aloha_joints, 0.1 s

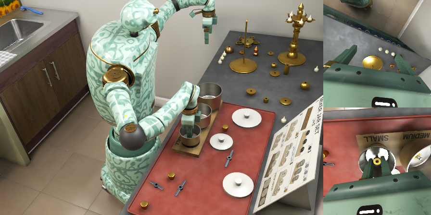R joints 98 64 -84 130 127 -114 102, 404 -261 80, -1 -1 -100, -2 100 -1, 21. L joints 108 83 -73 123 156 -138 95, 385 384 187, 0 0 -100, 0 100 0, 110. Torso joints 230. Base. Camera 627 -1250 1061, -25 73 -63, 96 25 -9
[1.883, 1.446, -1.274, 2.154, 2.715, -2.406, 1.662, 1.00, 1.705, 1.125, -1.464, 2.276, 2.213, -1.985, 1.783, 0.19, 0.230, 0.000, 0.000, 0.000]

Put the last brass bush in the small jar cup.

[1.883, 1.446, -1.274, 2.154, 2.714, -2.405, 1.662, 1.00, 1.677, 1.125, -1.467, 2.278, 2.174, -1.964, 1.773, 0.00, 0.230, 0.000, 0.000, 0.000]
